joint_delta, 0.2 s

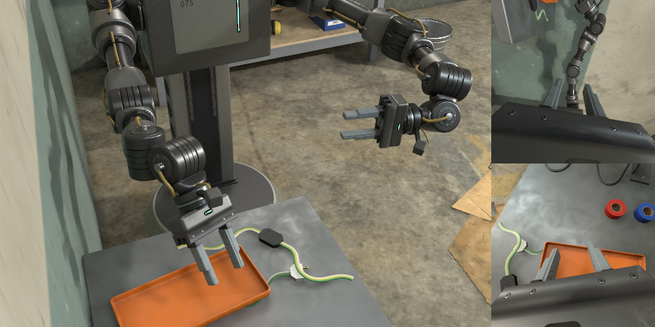R joints 75 3 -2 34 -35 -67 -174, 863 -206 92, 62 16 -77, 44 -88 16, 52. L joints 79 32 -70 52 -61 72 -59, 631 154 153, -17 -98 2, -3 3 100, 40. Torso joints 588. Camera 1428 -352 809, -73 25 -64, 34 94 -2

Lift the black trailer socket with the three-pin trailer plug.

R548529383429401602488500
